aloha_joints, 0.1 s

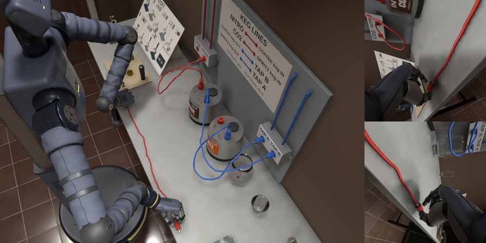R joints 23 70 -85 110 -20 -68 73, 362 -445 908, 8 -64 -76, 99 12 0, 5, tips 16 32 123, 17 60 123, 7 44 72, -10 41 64, -21 39 58. L joints 61 14 -141 113 31 -111 124, 276 215 907, -8 64 -77, -99 -13 0, 13, tips 15 -27 124, 15 -67 125, 6 -44 74, -10 -40 66, -21 -39 59. Torso joints 909. Base. Camera 276 -844 2180, 15 55 -82, 96 -27 0
[1.069, 0.245, -2.465, 1.977, 0.535, -1.945, 2.165, 0.14, 0.015, -0.027, 0.124, 0.015, -0.067, 0.125, 0.006, -0.044, 0.074, -0.010, -0.040, 0.066, -0.021, -0.039, 0.059, 0.405, 1.215, -1.490, 1.912, -0.346, -1.189, 1.266, 0.05, 0.016, 0.032, 0.123, 0.017, 0.060, 0.123, 0.007, 0.044, 0.072, -0.010, 0.041, 0.064, -0.021, 0.039, 0.058, 0.909, 0.000, 0.000, 0.000]

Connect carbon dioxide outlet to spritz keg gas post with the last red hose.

[1.054, 0.230, -2.481, 1.938, 0.531, -1.917, 2.174, 0.17, 0.015, -0.025, 0.124, 0.015, -0.069, 0.125, 0.006, -0.044, 0.074, -0.010, -0.040, 0.066, -0.021, -0.039, 0.059, 0.396, 1.188, -1.494, 1.870, -0.361, -1.177, 1.282, 0.18, 0.016, 0.025, 0.124, 0.015, 0.069, 0.125, 0.006, 0.044, 0.074, -0.010, 0.040, 0.066, -0.021, 0.039, 0.059, 0.909, 0.000, 0.000, 0.000]
